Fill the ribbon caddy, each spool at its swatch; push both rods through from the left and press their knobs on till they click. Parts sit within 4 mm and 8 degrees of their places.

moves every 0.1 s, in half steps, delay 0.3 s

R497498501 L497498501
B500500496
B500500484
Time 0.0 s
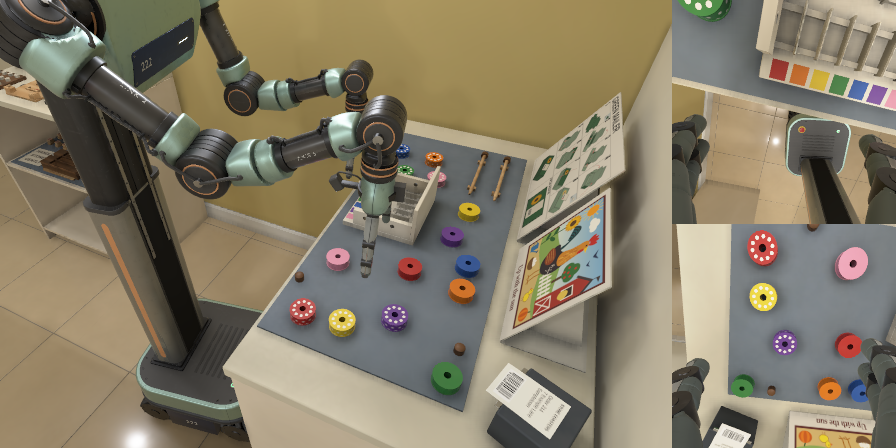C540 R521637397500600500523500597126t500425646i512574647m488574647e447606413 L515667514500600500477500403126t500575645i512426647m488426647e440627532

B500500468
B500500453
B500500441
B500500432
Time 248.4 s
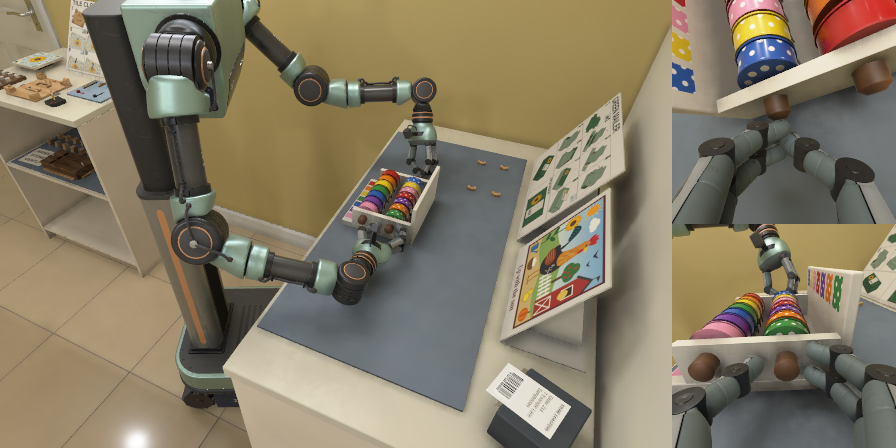C540 R535681455541515590591500458036t500474645i512528646m488525647e435647410 L564682515501585447432540562000t500505645i512497645m488496646e484630552

R505498461i500494500
R525500468
R530498486
R521498504
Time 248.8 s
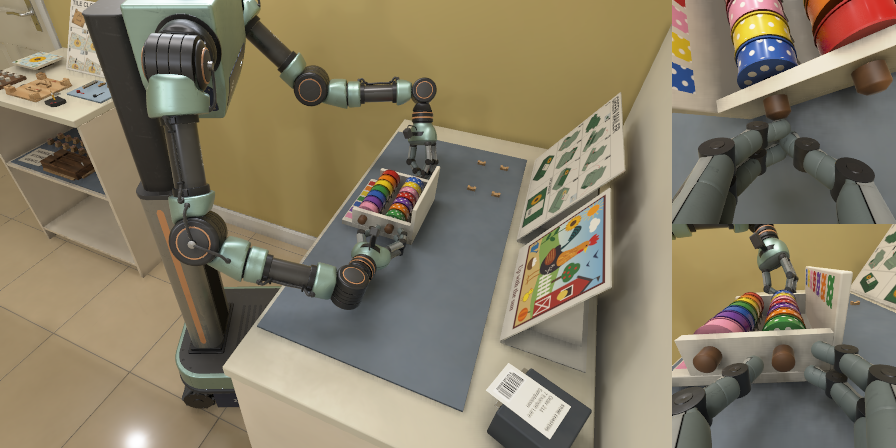C540 R534681451541516590591500458037t500474645i512530647m488525647e435645407 L564682515501584446432540562000t500505645i512497645m488496646e484630552

R509498512i500499500
R503498511 L495498497
R502498513 L494498494t500499499
R504498517 L493498489
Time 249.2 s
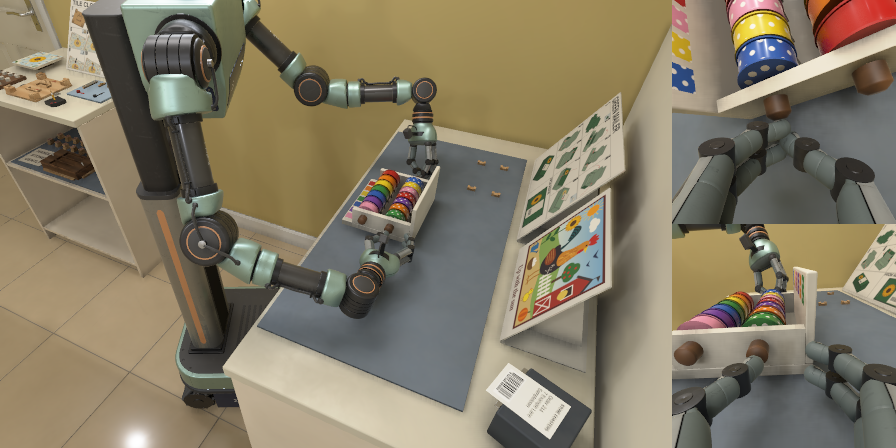C540 R539682447541515590591500459035t500474645i512526647m488525647e441645408 L564682515501584447432540562000t500505645i512497645m488496646e484630552

R506498520t500499501 L492498486
R510498522t500498501 L489498484i500498501
R510498522 L487498483
R508498521t500497502 L487500480
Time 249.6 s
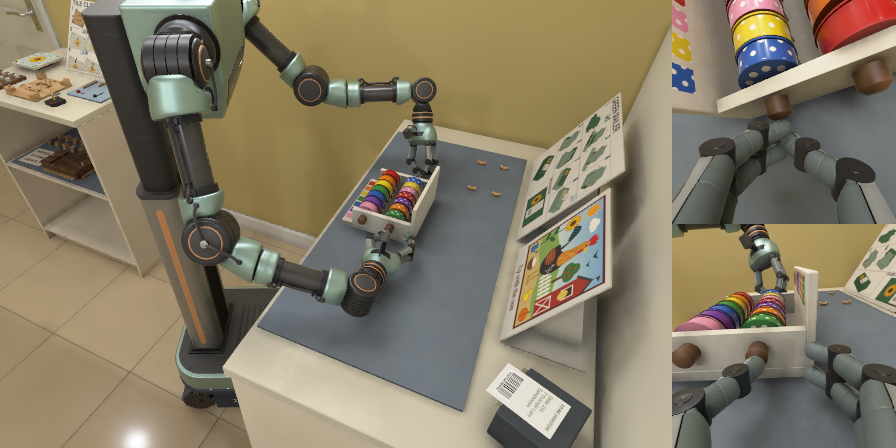C540 R539681448540516590591501459034t500475644i512526647m488525647e442645408 L564682515501585447432540562000t500506645i512499645m488496646e484630552

hold
Rt500496503 Lt500498499i500496502
hold
R507498519t500495504 L489500488
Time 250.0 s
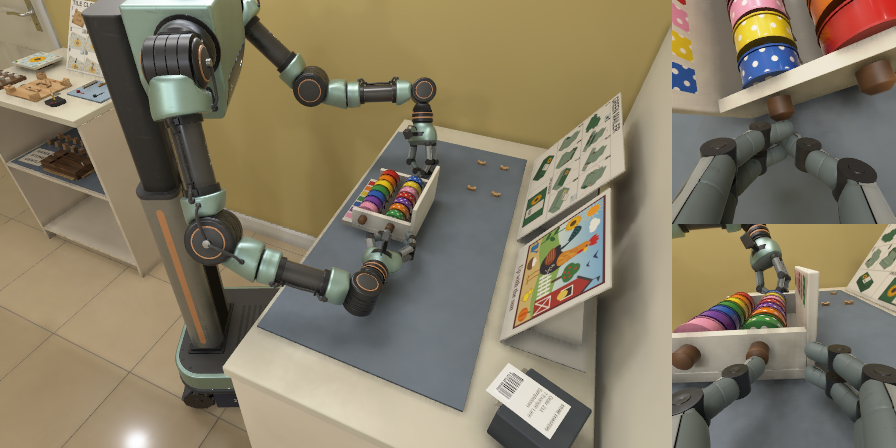C540 R540682448539516591592501460033t500475644i512526647m488525647e443645409 L564682515502585448432540562000t500507645i512500644m488496646e483630552

R505498515 L492498497t500498499i500495502
R503498514 L496498507
R500498512t500495503 L500498512
R499498506t500495502 L504488517498502503500t500499499
R495496497 L504472519497500505500
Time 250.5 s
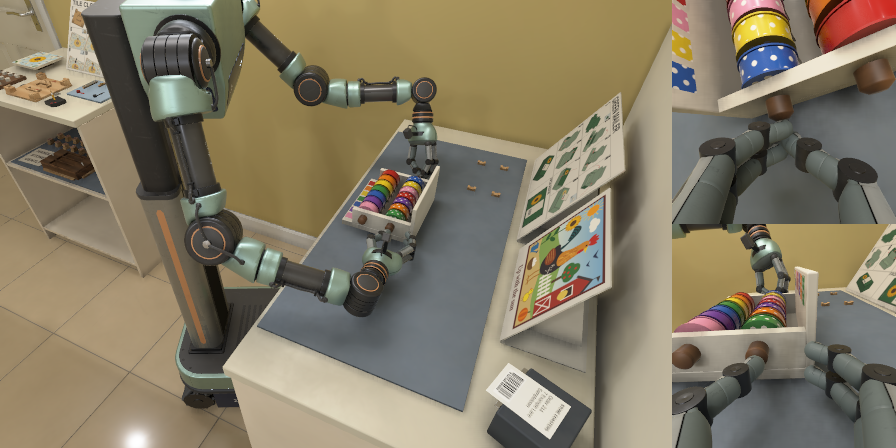C540 R540681448539515591592501460034t500474646i512526647m488525647e443645409 L564682516501585447432540562000t500506645i512498644m488496646e484630553

R490486486 L505448526492500509500t500502500i500497501m500498500
R485470479t500500499 L498430534486500519500t500512502i500487502m500488501
R477454472t500498498i500505500m500505500 L492420540481500526500t500523502i500477502m500477501
R469440471 L488426542480500528500t500525501i500476501m500478501
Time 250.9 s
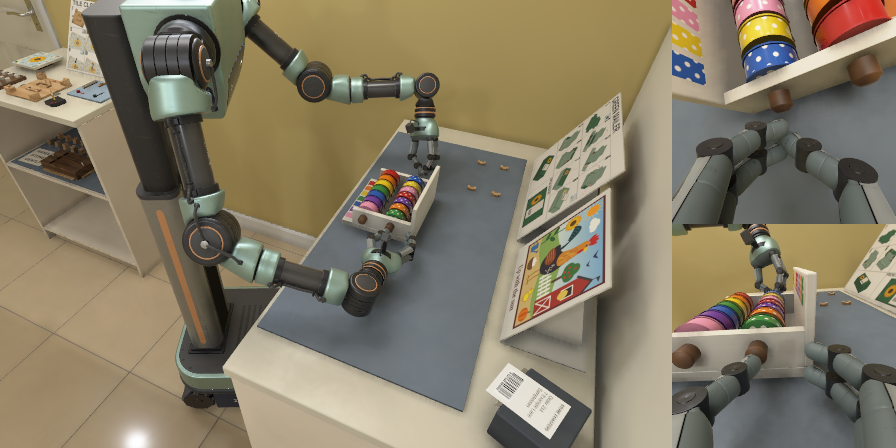C540 R539680447541515590591500459039t500470648i512526647m488525647e441645407 L565677519497583444431539561000t500506644i512496645m488496646e487627556

R463436472t500498499 L488436538482500524500t500517500i500482500m500483500
R467442477 L490452527488500519500t500508499
R473454483 L493470515493500512500
R481466488 L496486507i500499500m500498500
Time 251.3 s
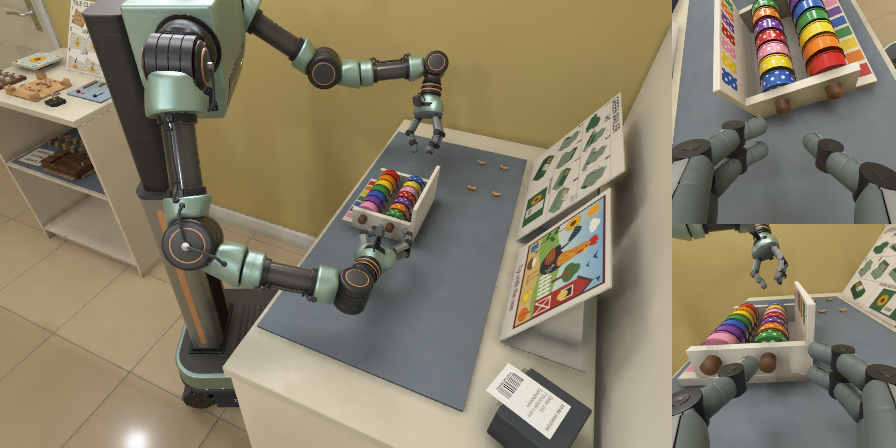C540 R535671442541516590591500458044t500469646i512529647m488529647e436641400 L564663526485575435425534557036t500528646i512474647m488476647e492621562

R489478495 Lt500499500
hold
Li500501500
hold
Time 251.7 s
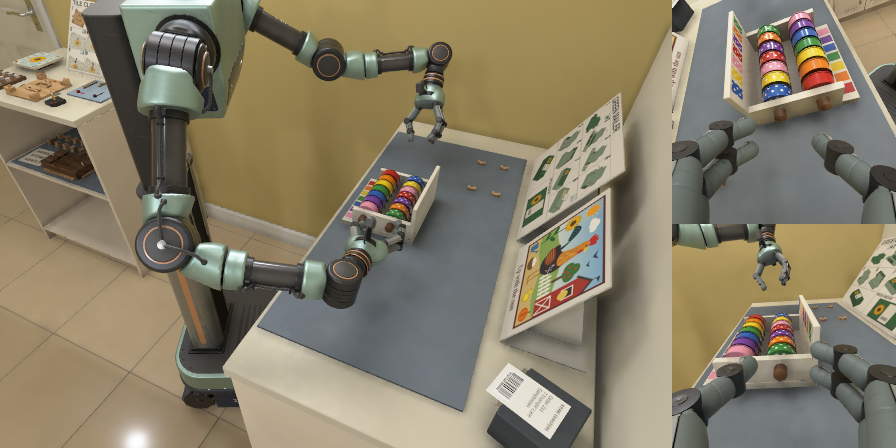C540 R530663438541516590591500458045t500468646i512531647m488530647e429632389 L563658528479570432423531555047t500533645i512468647m488470647e495617566

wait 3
R497496501
L494498501
hold
hold
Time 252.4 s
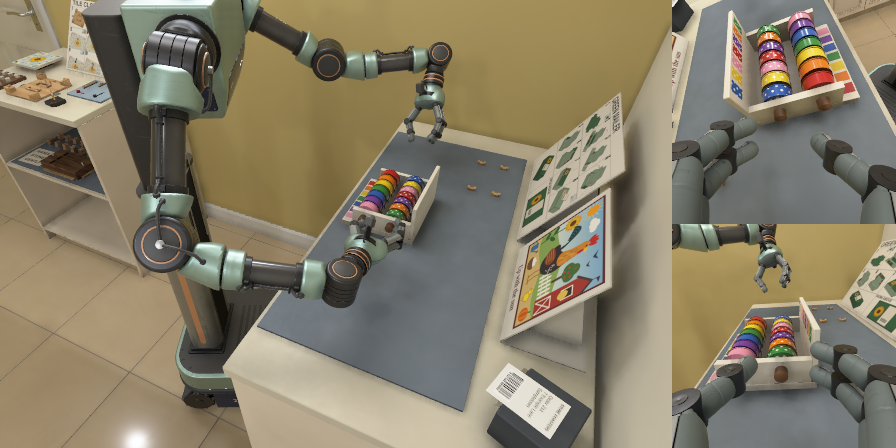C540 R530662438541516590591500458045t500468646i512531647m488530647e429632389 L563658528479570432423531555045t500532645i512469647m488470647e495617566

hold
hold
hold
hold
